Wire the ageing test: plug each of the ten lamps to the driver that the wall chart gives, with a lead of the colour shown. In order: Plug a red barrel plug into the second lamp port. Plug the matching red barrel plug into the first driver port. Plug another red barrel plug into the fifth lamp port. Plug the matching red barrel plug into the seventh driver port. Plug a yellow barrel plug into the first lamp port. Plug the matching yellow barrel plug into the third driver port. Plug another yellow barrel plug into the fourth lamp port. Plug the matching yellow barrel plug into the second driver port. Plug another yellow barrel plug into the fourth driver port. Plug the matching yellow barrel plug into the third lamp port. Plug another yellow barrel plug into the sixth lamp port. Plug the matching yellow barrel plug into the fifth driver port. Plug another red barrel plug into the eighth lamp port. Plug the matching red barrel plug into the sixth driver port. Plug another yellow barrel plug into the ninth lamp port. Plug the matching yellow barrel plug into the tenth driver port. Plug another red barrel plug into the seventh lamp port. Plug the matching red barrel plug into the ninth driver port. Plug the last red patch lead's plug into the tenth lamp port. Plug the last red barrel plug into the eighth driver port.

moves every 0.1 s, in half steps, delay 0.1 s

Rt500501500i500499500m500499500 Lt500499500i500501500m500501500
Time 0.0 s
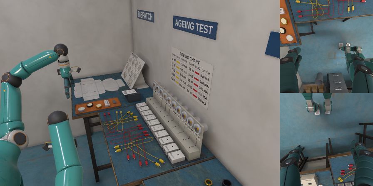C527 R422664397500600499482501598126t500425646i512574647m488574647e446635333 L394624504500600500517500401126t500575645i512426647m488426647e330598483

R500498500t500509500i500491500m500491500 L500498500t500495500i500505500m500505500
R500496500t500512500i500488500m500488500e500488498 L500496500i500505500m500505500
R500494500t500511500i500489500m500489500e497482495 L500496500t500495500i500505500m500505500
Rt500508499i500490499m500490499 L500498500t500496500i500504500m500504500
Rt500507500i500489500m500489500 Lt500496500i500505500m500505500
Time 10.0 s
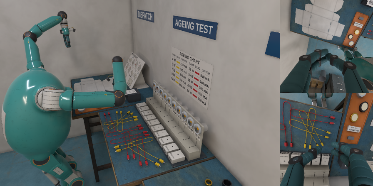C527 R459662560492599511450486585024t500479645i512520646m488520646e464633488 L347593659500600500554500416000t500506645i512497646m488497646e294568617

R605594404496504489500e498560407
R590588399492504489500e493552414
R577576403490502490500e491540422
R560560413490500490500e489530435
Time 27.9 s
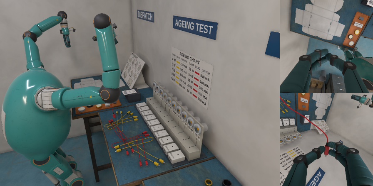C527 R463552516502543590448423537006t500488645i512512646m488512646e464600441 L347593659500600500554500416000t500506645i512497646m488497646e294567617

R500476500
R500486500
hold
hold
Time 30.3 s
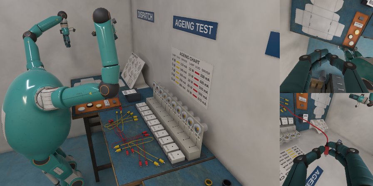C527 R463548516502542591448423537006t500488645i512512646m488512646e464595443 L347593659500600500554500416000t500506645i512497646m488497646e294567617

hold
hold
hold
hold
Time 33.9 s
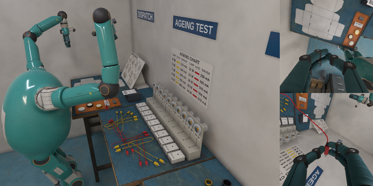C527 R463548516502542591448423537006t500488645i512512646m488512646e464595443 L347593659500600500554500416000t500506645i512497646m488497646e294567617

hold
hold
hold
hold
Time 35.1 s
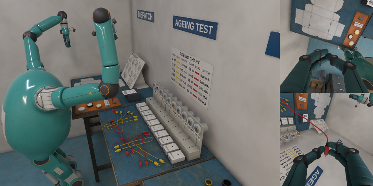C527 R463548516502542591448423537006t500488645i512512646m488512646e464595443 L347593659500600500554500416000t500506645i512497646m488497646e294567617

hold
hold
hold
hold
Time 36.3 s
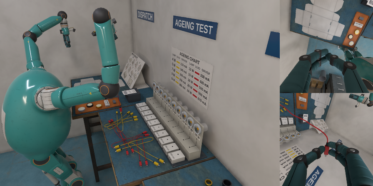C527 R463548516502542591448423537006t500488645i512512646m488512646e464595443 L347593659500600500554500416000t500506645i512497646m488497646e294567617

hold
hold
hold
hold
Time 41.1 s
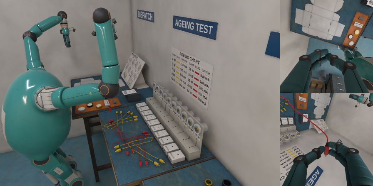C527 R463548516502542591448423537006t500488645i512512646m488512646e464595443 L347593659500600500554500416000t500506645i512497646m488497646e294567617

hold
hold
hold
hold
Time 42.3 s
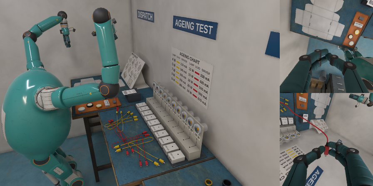C527 R463548516502542591448423537006t500488645i512512646m488512646e464595443 L347593659500600500554500416000t500506645i512497646m488497646e294567617

hold
hold
hold
hold
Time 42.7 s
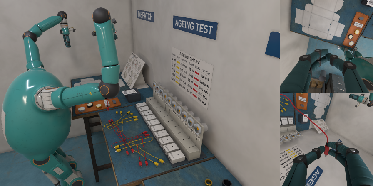C527 R463548516502542591448423537006t500488645i512512646m488512646e464595443 L347593659500600500554500416000t500506645i512497646m488497646e294567617

hold
hold
hold
hold
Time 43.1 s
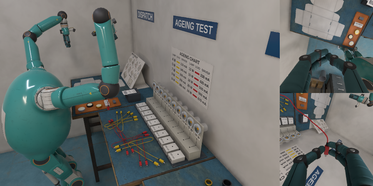C527 R463548516502542591448423537006t500488645i512512646m488512646e464595443 L347593659500600500554500416000t500506645i512497646m488497646e294567617

hold
hold
hold
hold
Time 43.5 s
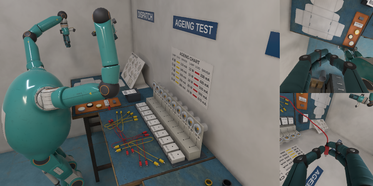C527 R463548516502542591448423537006t500488645i512512646m488512646e464595443 L347593659500600500554500416000t500506645i512497646m488497646e294567617

hold
hold
hold
R504506499
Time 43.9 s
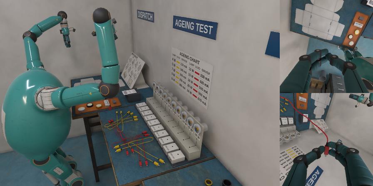C527 R463548516502542591448423537006t500488645i512512646m488512646e464595443 L347593659500600500554500416000t500506645i512497646m488497646e294567617

R510514498
R517526495
R525534491
R529540490
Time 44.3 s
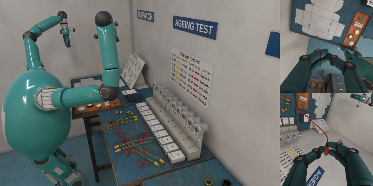C527 R466552515502542591448423537006t500488645i512512646m488512646e464598442 L347593659500600500554500416000t500506645i512497646m488497646e294567617

R529542490
R529544490
R531544490
R531544490t500505498i500493497
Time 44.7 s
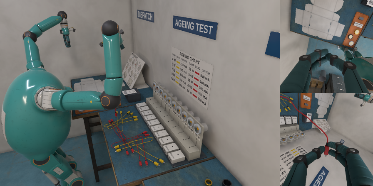C527 R471560513502542591448423537006t500488645i512512646m488512646e464606438 L347593659500600500554500416000t500506645i512497646m488497646e294567617

R529542490
R529542490
R531544490
R531544490
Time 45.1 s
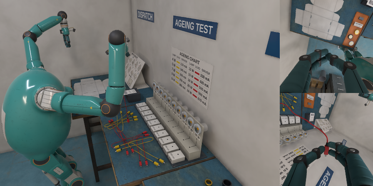C527 R479571511502542591448423537007t500488645i512512646m488511646e464615435 L347593659500600500554500416000t500506645i512497646m488497646e294567617

R529544490
R526546495
R525550501
R520554508
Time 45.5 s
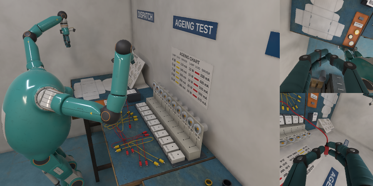C527 R485581509502542591448423537007t500488645i512512646m488511646e463623433 L347593659500600500554500416000t500506645i512497646m488497646e294567617

R515554511
R509542513
R506528511
R508534519501502504500
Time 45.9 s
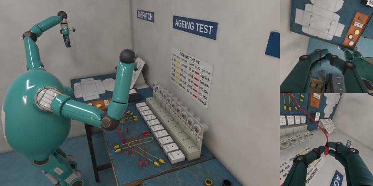C527 R487591511502542591448423537007t500488645i512512646m488511646e462631433 L347593659500600500554500416000t500506645i512497646m488497646e294567617

R514552530502508508500
R521570543505518517500
R525580552510526529500
R526584560514536538500
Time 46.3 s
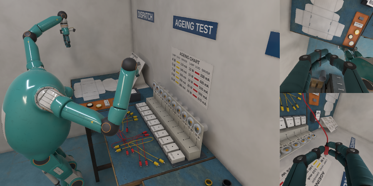C527 R491603519506540591460417539007t500488645i512512646m488511646e461640434 L347593659500600500554500416000t500506645i512497646m488497646e294567617

R527584566517544546500
R526582568522546551500t500507498
R526580570527546552500t500508497m500494497
R529580574531544551500t500509496i500492497m500493497e470582555
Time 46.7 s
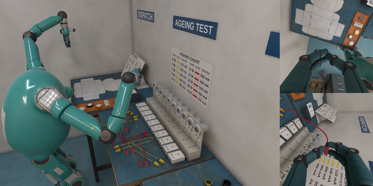C527 R496619531521534592497407535007t500488645i512512646m488511646e456655437 L347593659500600500554500416000t500506645i512497646m488497646e294567617

R529578574533542551500t500510496m500492497e463586573
R529578576535542552500i500491497
R531578575539540551500
R533580573542538549500t500511495i500492497
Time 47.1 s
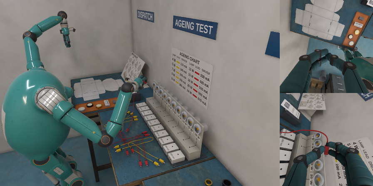C527 R503638549541523588545411503006t500489645i512512646m488511646e448673451 L347593659500600500554500416000t500506645i512497646m488497646e294567617

R532580571544538546500
R532584571546536546500
R532588569548534546500
R532592561551530543500
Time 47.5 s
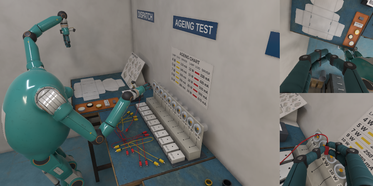C527 R510655565557512581567437462006t500489645i512512646m488512646e432687473 L347593659500600500554500416000t500506645i512497646m488497646e294567617

R531594555551528539500
R527594544543524532500
R523586534536518526500
R519570523524512516500
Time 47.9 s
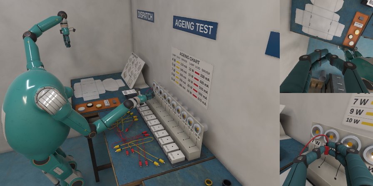C527 R516674576570503572570474433006t500489645i512512646m488512646e416690492 L347593659500600500554500416000t500506645i512497646m488497646e294567617

R513550514512506508500t500509497i500493498m500493498
R509530506505502503500t500508497i500494498m500494498
R504516501t500507497
R502506502
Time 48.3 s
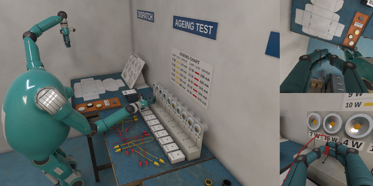C527 R518683578572501569568483429006t500489645i512512646m488512646e416689493 L347593659500600500554500416000t500506645i512497646m488497646e294567617

Ri500494498m500494498
hold
R500500498
hold
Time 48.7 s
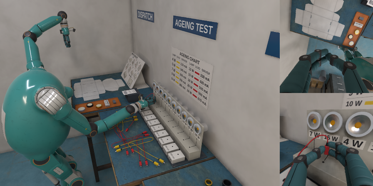C527 R519684578572501569568483429006t500489645i512512646m488512647e417689493 L347593659500600500554500416000t500506645i512497646m488497646e294567617

hold
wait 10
R498504502
R497510505500502502500
R497516507
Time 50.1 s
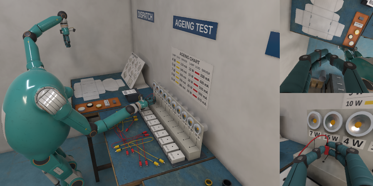C527 R518684578572501569568483429006t500489645i512512647m488512647e417689493 L347593659500600500554500416000t500506645i512497646m488497646e294567617

R495520507
R496520503
R500518500
R500512500
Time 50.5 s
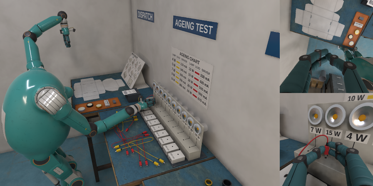C527 R518688579573501568568484428006t500489645i512512647m488512647e416689493 L347593659500600500554500416000t500506645i512497646m488497646e294567617

R500508500
hold
hold
Rt500508497i500493497m500493497
Rt500509497i500492497m500492497
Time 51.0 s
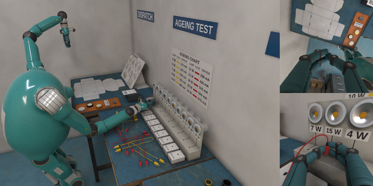C527 R518689579573501568568484428006t500489645i512512647m488512647e417689492 L347593659500600500554500416000t500506645i512497646m488497646e294567617

Rt500510496i500491497m500491497
hold
Rt500509496m500492497
Ri500492497
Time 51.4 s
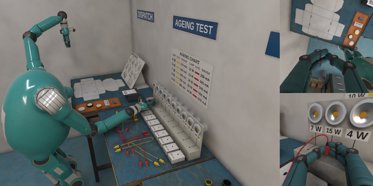C527 R518689579573501568568484428006t500489645i512512647m488512647e417689492 L347593659500600500554500416000t500506645i512497646m488497646e294567617

hold
Rt500508497i500493497m500493497
Rt500507497
hold
Rm500494498
R498504500
R498508498
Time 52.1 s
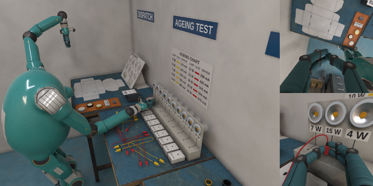C527 R518690579573501568568484428006t500489645i512512647m488512646e417689492 L347593659500600500554500416000t500506645i512497646m488497646e294567617

R498512498m500493497
R500516498
R500522500
R500524500
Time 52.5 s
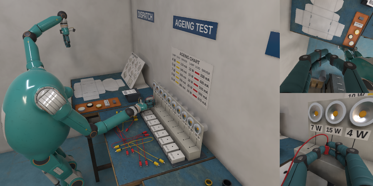C527 R517690579573500568567484428006t500489645i512512646m488512647e417690491 L347593659500600500554500416000t500506645i512497646m488497646e294567617

R500524500
Rt500508496i500492497
R500514500
R500508500m500492497
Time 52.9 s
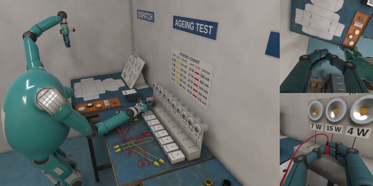C527 R517692579573500568567484428006t500489645i512512646m488512646e418689491 L347593659500600500554500416000t500506645i512497646m488497646e294567617

R500500500t500509496i500491497
Rt500510496m500491497
Ri500491496
hold
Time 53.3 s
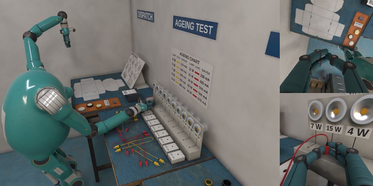C527 R517691579573501568568484428006t500489645i512512646m488512647e417690491 L347593659500600500554500416000t500506645i512497646m488497646e294567617

Rt500509496i500493497m500493497
Rt500507497i500494498m500494498
Rt500508497i500493498
Rt500507497i500494498
Rm500493497
Rt500508496i500493497
Rt500509496i500492497m500492497
hold
hold
Rt500510496
hold
hold
Rt500509496
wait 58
Rt500507498i500493498m500494498
Rt500503499i500497499m500498499
R500500498t500499500i500501500m500501500
Rt500498500i500502500m500502500
R500500500t500497500i500503500m500503500
Rt500496500i500504500m500504500
R500500500t500493500i500507500m500506500
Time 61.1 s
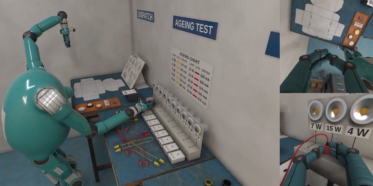C527 R517691579573501568568484428010t500487645i512514647m488514647e417690491 L347593659500600500554500416000t500506645i512497646m488497646e294567617

hold
Ri500503500
Rt500498500
hold
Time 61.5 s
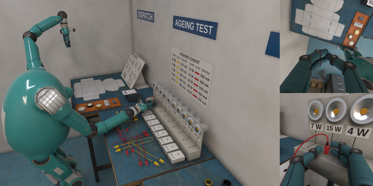C527 R517691579573501568568484428023t500479645i512520647m488520647e417690491 L347593659500600500554500416000t500506645i512497646m488497646e294567617

hold
R498500498
R495496495
R490492492
R488490490
R487488488
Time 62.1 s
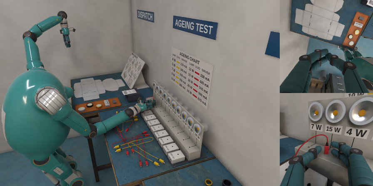C527 R516691578573501568568484428024t500479645i512520647m488520647e415690491 L347593659500600500554500416000t500506645i512497646m488497646e294567617

R477478478496498503500
R465468466491494506500
R453458450478488511500
R447452437464482515500
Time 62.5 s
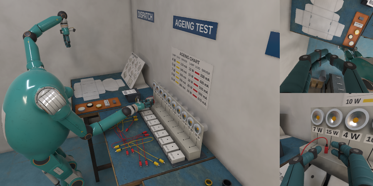C527 R511686573571505570569484430024t500479645i512520647m488520647e408693491 L347593659500600500554500416000t500506645i512497646m488497646e294567617

R443456430451476522500e533510451
R443464430442472524500e598500407
R444478423436472527500e625478400
R441490418432474528500e615460432
